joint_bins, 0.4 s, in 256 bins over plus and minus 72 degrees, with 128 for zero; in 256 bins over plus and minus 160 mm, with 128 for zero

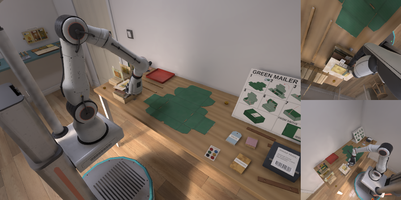R joints 5 8 129 19 66 48, 465 149 113, 2 92 -38, -13 -38 -92, 0, tips 22 60 175, 24 76 178, 9 64 89, -15 61 79, -31 60 72. Torso joints 477. Base. Camera -144 -701 749, 55 58 -60, 66 -74 -10

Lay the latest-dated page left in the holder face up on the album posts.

129 128 128 128 128 127 0 128 128 128 128 128 128 128 128 128 128 128 128 128 128 128 128 128 128 128
